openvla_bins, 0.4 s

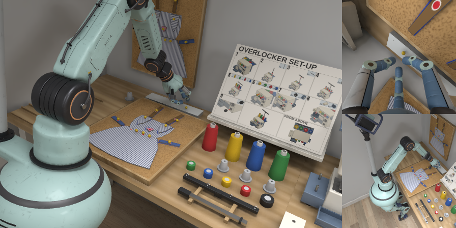R 58 -69 1373, 48 57 67, -79 -6 61, 18, tips 0 -17 146, 15 8 146, -15 8 146. Base. Camera 668, 9 -87 -49

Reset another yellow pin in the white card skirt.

130 130 130 139 149 179 33 128 128 128 128 128 128 128 128 128 128 128 128
